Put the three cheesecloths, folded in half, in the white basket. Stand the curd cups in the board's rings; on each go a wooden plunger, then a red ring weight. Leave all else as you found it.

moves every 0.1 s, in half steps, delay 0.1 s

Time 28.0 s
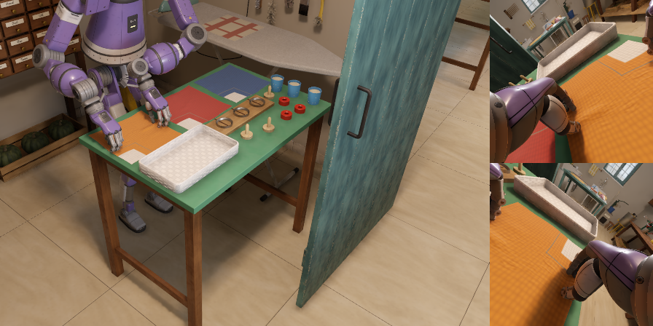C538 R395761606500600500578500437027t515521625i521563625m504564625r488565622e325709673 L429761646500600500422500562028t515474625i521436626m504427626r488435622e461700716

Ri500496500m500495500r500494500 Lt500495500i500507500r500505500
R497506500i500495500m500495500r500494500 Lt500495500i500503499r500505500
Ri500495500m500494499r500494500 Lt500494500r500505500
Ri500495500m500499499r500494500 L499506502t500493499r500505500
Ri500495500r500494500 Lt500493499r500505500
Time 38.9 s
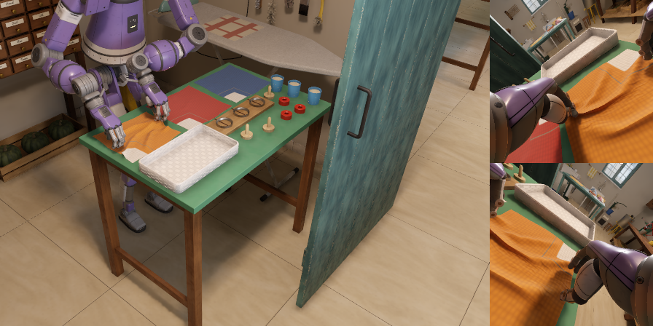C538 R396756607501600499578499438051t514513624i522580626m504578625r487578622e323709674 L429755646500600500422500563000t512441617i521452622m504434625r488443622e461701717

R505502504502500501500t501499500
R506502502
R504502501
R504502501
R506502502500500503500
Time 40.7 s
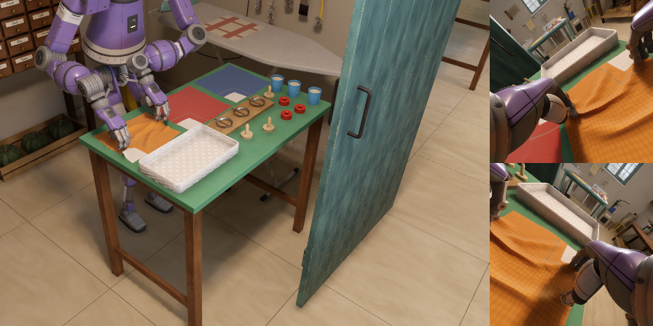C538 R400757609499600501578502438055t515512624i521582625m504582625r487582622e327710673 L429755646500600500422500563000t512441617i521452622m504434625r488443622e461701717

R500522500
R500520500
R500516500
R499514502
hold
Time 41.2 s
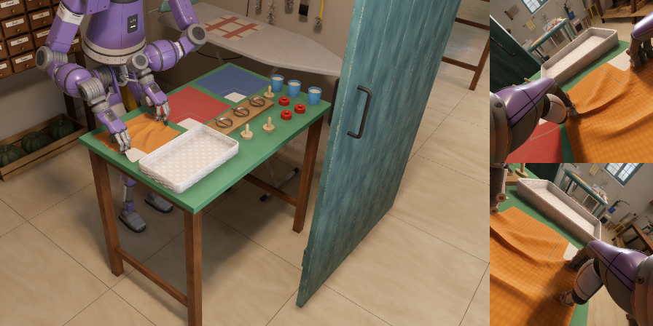C538 R400761608499600500578501438054t515512624i521581625m504580625r487582622e327711673 L429755646500600499422500563000t512441617i521452622m504434625r488443622e461700717

R498512503t500501500
R498510503m500502501
hold
Rm500502501
R499508502
Ri500502501
Rt500501501m500503502
hold
Rt499500500
Rt500502500i500499500m500499501r500498500
Rt500504500i500495500m500495500r500495500
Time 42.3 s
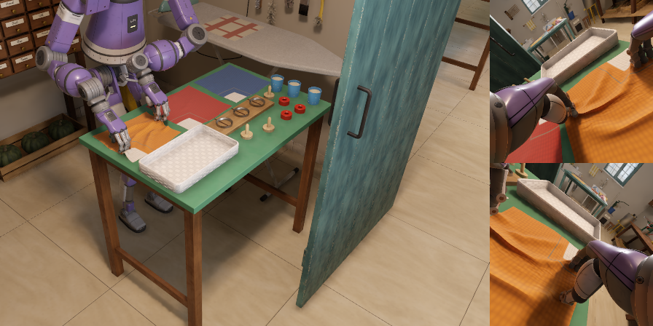C538 R400761608500600500578500438053t515513625i521581626m504581626r487582622e327711674 L429755646500600500422500563000t512441617i521452622m504434625r488443622e461701717

Rt500505500m500495500
Ri500495500m500494500r500495500
Rt500505500i500494500r500495500
Rt500505500m500499500r500495500
Rt500505499i500493499r500495500
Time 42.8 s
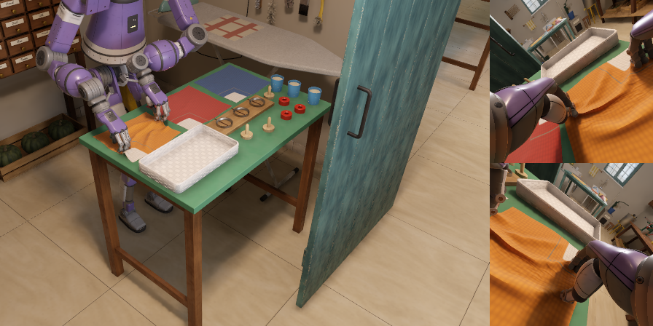C538 R400761608500600500578500438046t515516625i521577626m504578626r487575622e327711674 L429755646500600500422500563000t512441617i521452622m504434625r488443622e461701717

Rt500505499i500493499r500495500
Rt500506499i500497499r500495500
R495508504t500504500r500495500
Rt500503500r500495500
R495510504t500503500i501500500m500499500r500495500
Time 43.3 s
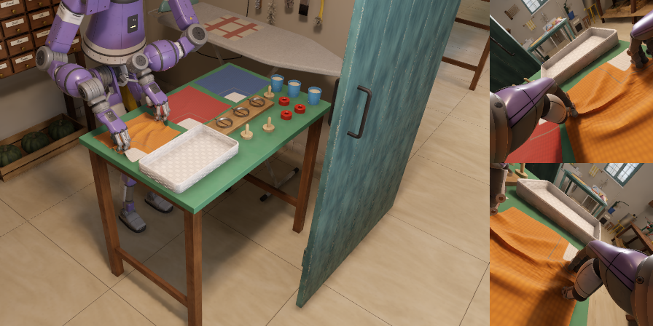C538 R400761608500600500578500438039t515523624i521575625m504579625r487567622e327711674 L429755646500600500422500563000t512441617i521452622m504434625r488443622e461701717

Rt500504500m500499500r500495500
Rr500495500
Rt500504500m501500500r500495500
Rt500505500r500495500
Rr500495500
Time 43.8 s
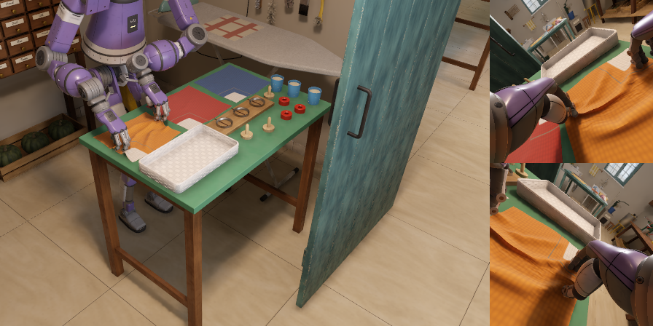C538 R400761608499600500578501438039t515524625i521576625m504580625r487559622e327711674 L429755646500600500422500563000t512441617i521452622m504434625r488443622e461701717

R499508502t500505500r500495500
Rt500508498i499496500m500498500r500515500
Rt502524493i499487498m500493499r500517500
Rt504538484i499478495m500488498
Rt504534483i499475493m500487497r500505500
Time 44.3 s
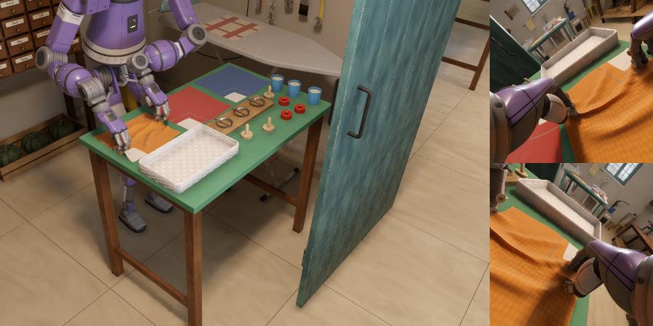C538 R400761608499600500578501438028t516534623i521575625m504579625r487567622e327711673 L429755646500600500422500563000t512441617i521452622m504434625r488443622e461701717

Rt503521488i499481494m500489497r500498500
R498506503t502512494i500486495m500491498r500495500
R499508502t502512494i500485495
Rt502513493i500483495m500496500r500496500
R500500500500500500500t498481510i500503503m500503504r500496500
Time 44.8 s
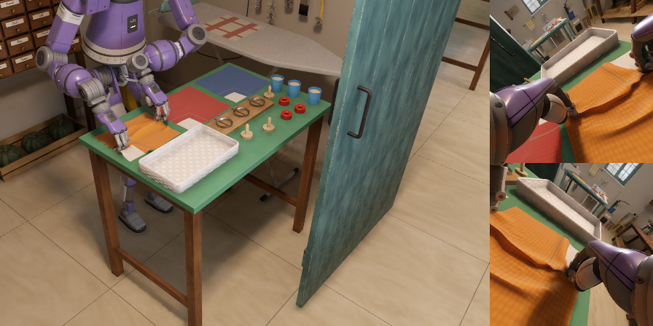C538 R400761608499600500578501437000t517556615i521562623m504563621r487568622e327711673 L429755646500600500422500563000t512441617i521452622m504434625r488443622e461700717

Rt498484509i500502502m500502504r500494500
Rt498487508i500499502m500500503r500494500
Rt499498503i500498501m500496501r500494500
Rt500503501i500497501m500496501r500494500
Rt500504500i500495500m500495500r500494500
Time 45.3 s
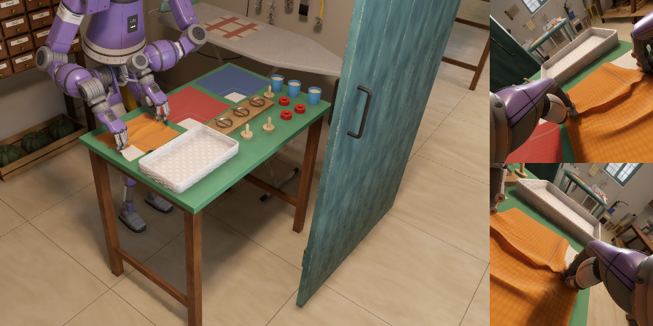C538 R400761608500600500578500437004t515542625i521559625m504563625r487560622e327711673 L429755646500600500422500563000t512441617i521452622m504434625r488443622e461701717

Ri500494500m500494500r500494500
Rt500504499i500493499m500493499r500494500
Ri500492499m500494499r500494500
Ri500497499m500494500r500494499
Rm500495500
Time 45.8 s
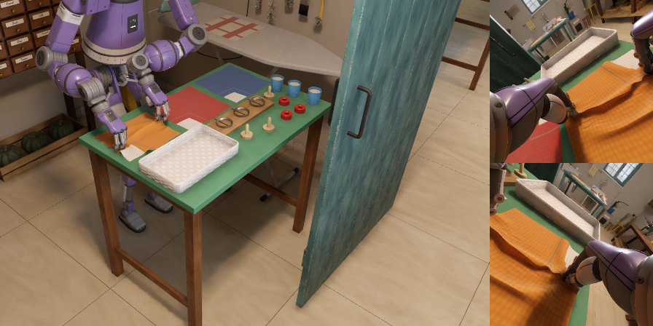C538 R400760608500600500578500437000t515545625i521556627m504555625r487551622e327711673 L429755646500600500422500563000t512441617i521452622m504434625r488443622e461701717

Rm500495500
Rt500507498i499493498m500498499
Rt502523491i498484494m500494496
Rt505537480i498476489m501489493
Rt506542475i498472486m501487492
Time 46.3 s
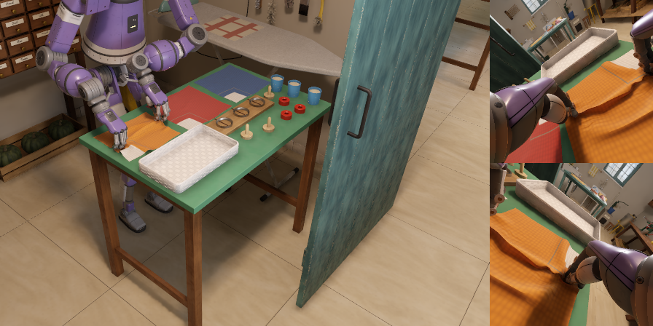C538 R400760608500600500578500437000t515548624i521556626m504551625r487547621e327711673 L429755646500600500422500563000t512441617i521452622m504434625r488443622e461701717

Rt507539476m501488493
Ri498472486
Rt506537477
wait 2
R498504503
R496500505
R496496505
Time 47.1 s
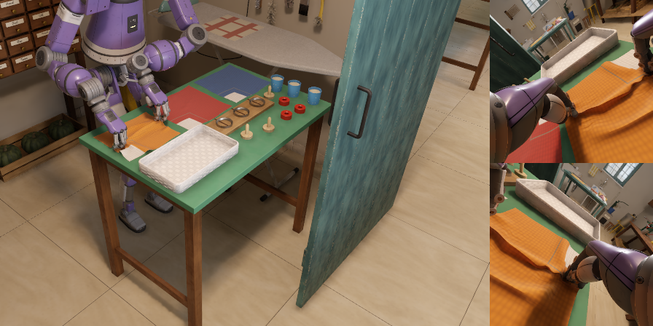C538 R400760608500600500578500437000t516551623i522556627m506551625r487547621e327711673 L429755646500600500422500563000t512441617i521452622m504434625r488443622e461701717

R498490503
R499486502
R499486502
R497488500 L500500500
R498490499
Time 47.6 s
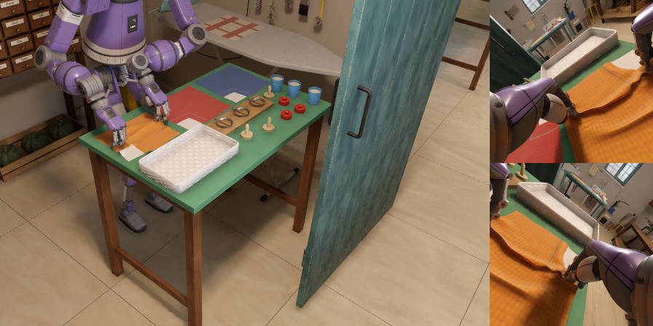C538 R399758609499600500578501438000t516551623i522556627m506551625r487547621e326710673 L429755646500600500422500563000t512441617i521452622m504434625r488443622e461701717

R500492500t499492501i499496499m498500500r500504500
R500494500
hold
Rt503523488i498481492m500493496
R500500500
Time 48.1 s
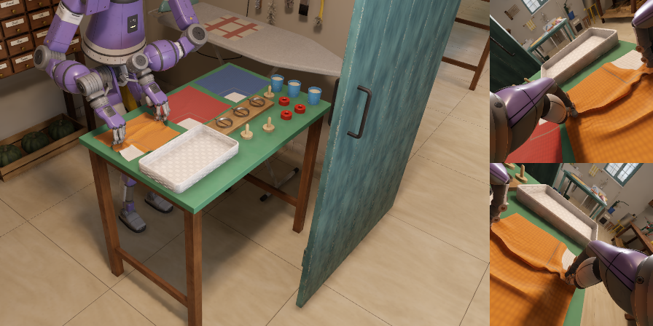C538 R399756609499600500578501437000t515545624i521555626m504550625r487550621e326710673 L429755646500600500422500563000t512441617i521452622m504434625r488443622e461700717

Rt502516493i499488495m500496498
Rt501508496i499491496m500498499
Rt501500499i500498499m499505501r500506501 L500498500
R498498499t500484501i501514502m499514502r500516501 L500496500
R498496499t500473501i501518501m499518501r500519501 L500494500
R498496499i500518500m500519501r501513499 L500494500
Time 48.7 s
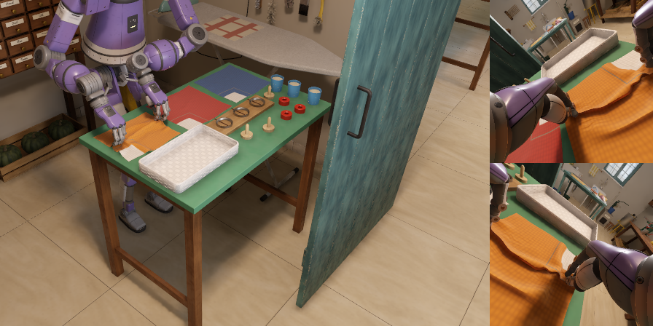C538 R399756609499600500578501437004t515540623i522560627m503558626r487561622e326710673 L429754646500600500422500563000t512441617i521452622m504434625r488443622e462700717

R498496499r501509499 L500492500
R498496499i499504499m501506500 L500492500
R498496499 L500492500
R498496499 L502492501
Rt500501500i500499499 L499494502
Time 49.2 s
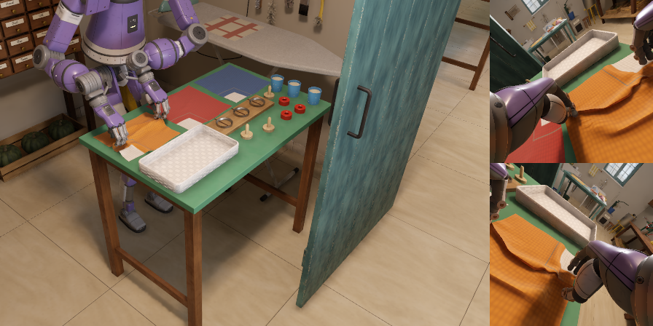C538 R399755608499600500578501437039t515520624i521574626m504573626r488573621e325710672 L429752646500600500422500563000t512441617i521452622m504434625r488443622e462700717

R498496499500500497500 L499494502
hold
R501498498500500500500 L500496500
hold
R500500500
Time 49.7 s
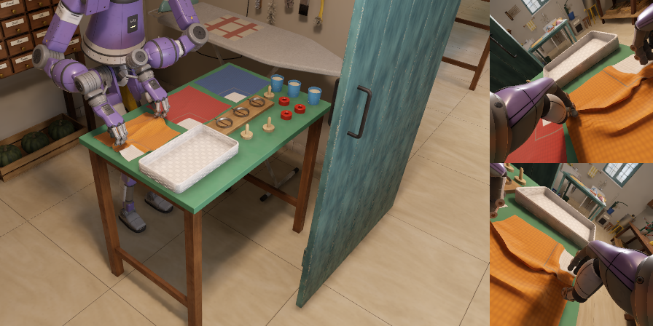C538 R399754608500600500578500437037t515521624i521573625m504573626r488573621e325709672 L429751646500600500422500563000t512441617i521452622m504434625r488443622e462700717

hold
hold
R500504497
R496508495
R495510494
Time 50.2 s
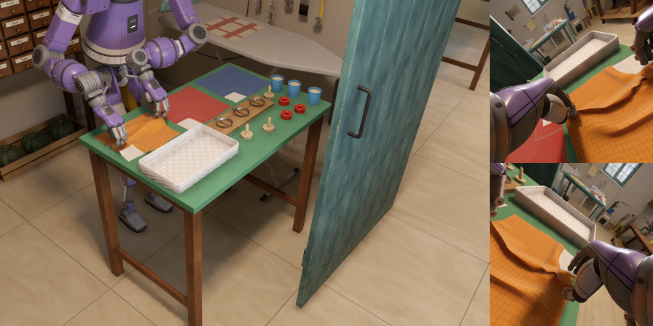C538 R398754608500600500578500437037t515521624i521573625m504573626r488573621e325709672 L429751646500600500422500563000t512441617i521452622m504434625r488443622e462700717

R495514494
R496516495
R498516499
R500516500
R500514500
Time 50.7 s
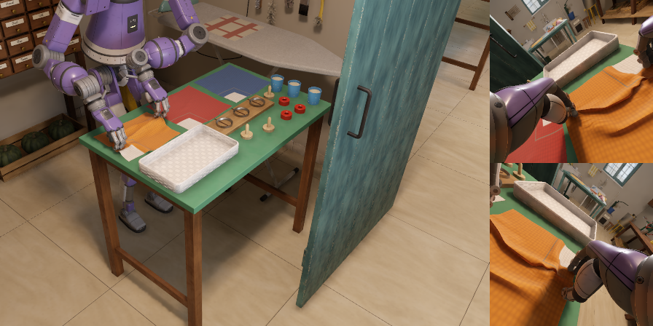C538 R397758607500600500578500437037t515521624i521573625m504573626r488573621e325709672 L429751646500600500422500563000t512441617i521452622m504434625r488443622e462700717

R500510500
R500508500
hold
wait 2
Rt500504500i500496500m500494499r500496500
hold
